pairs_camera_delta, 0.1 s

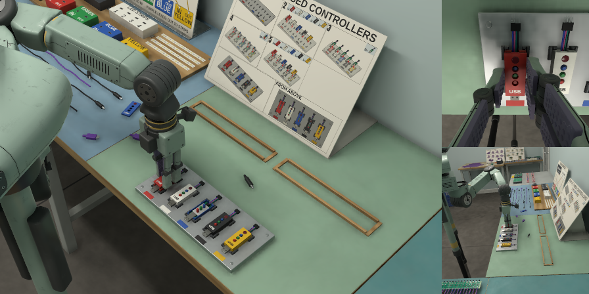R -117 56 1330, 0 72 69, 69 50 -52, 23. Base. Camera 1006, 0 -72 -69

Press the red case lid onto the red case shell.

position x=+0 y=+3 z=+3 grip=-10 | base forward=+0 left=+0 turn_left=+0.0
